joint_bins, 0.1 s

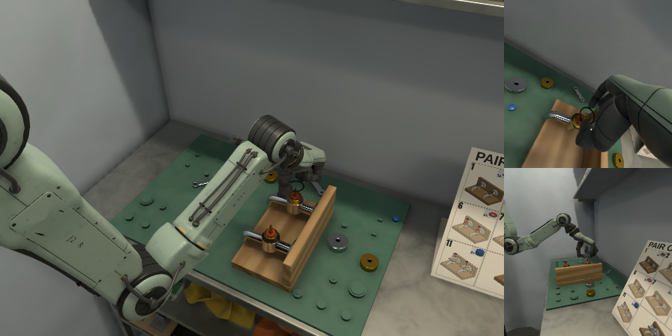R joints 9 10 110 6 -83 -8, 621 -46 131, 0 0 -100, 100 1 0, 19, tips 23 30 129, 23 82 131, 8 54 75, -13 51 67. Torso joints 755. Base. Camera 7 -443 841, 56 49 -66, 64 -77 -3

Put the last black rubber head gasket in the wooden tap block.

128 127 127 128 130 128 9 128 128 128 128 128 128 128 128 128 128 128 128 128 128 128 128
